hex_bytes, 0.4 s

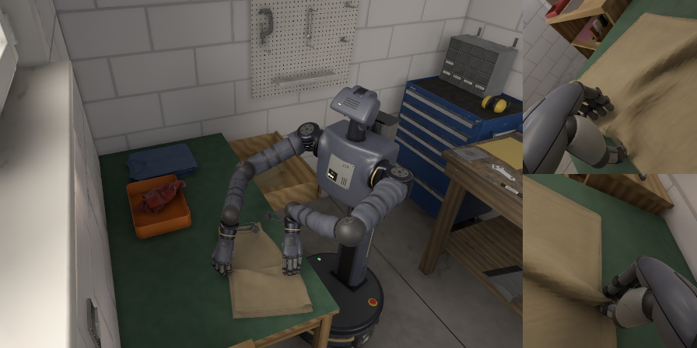R -121 1147 971, 1 100 1, -27 2 -96, 0, tips 13 37 124, 22 51 126, 4 53 128, -12 47 121, -28 49 109. L 108 1145 997, -1 100 -5, 7 5 100, 55, tips 15 -12 124, 21 -82 125, 4 -82 125, -13 -82 122, -28 -84 110. Base. Camera 1333, 0 58 82, 100 -1 0

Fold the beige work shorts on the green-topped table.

800800800800800800FFF8008008008008008008008008008008008008008008008078268008027FD7A06BF800800800800800800800800800800800800800800800800800800
